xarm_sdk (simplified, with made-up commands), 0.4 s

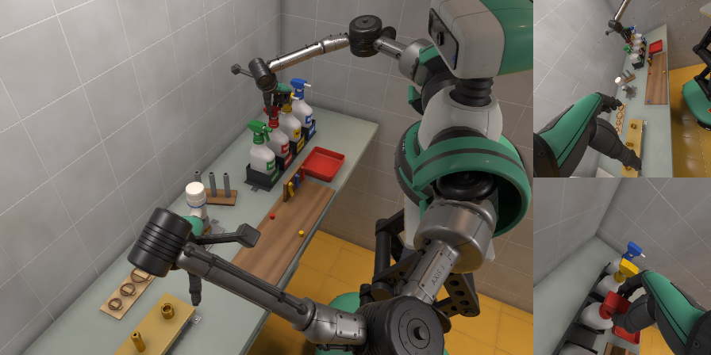R 494 -378 1054, 0 0 -100, -30 -95 0, 27, tips 14 24 125, 24 65 126, 7 66 125, -11 43 56, -22 41 51. L 438 422 1259, 0 0 -100, -35 94 0, 96, tips 15 12 123, 21 -106 124, 4 -106 125, -13 -107 122, -28 -104 102. Base. Camera 220 784 1823, 19 -72 -67, -97 -24 -2
right.set_servo_cartesian([493.8, -378.3, 1054.0, 179.8, -0.2, -17.7])
right.set_gripper_position(235)
right.move_thumb(14.4, 23.8, 124.7)
right.move_index(24.1, 64.9, 125.7)
right.move_middle(6.7, 65.8, 125.0)
right.move_ring(-10.6, 42.6, 56.1)
right.move_little(-21.9, 41.5, 50.7)
left.set_servo_cartesian([438.1, 422.2, 1259.1, 179.8, 0.3, -159.8])
left.set_gripper_position(850)
left.move_thumb(15.1, 12.0, 123.1)
left.move_index(21.1, -105.7, 124.2)
left.move_middle(4.0, -106.2, 125.3)
left.move_ring(-12.5, -106.9, 121.5)
left.move_little(-28.1, -104.4, 102.2)
base.move(0.0, 0.0, 0.0)

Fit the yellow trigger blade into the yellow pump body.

right.set_servo_cartesian([494.5, -378.4, 1080.7, 179.9, -0.2, -17.7])
right.set_gripper_position(350)
right.move_thumb(15.3, 19.1, 124.3)
right.move_index(24.1, 73.8, 125.7)
right.move_middle(6.8, 73.5, 125.0)
right.move_ring(-10.6, 40.6, 62.1)
right.move_little(-21.9, 40.5, 53.6)
left.set_servo_cartesian([438.2, 421.9, 1259.1, 179.8, 0.2, -159.8])
base.move(0.1, 0.0, 0.0)
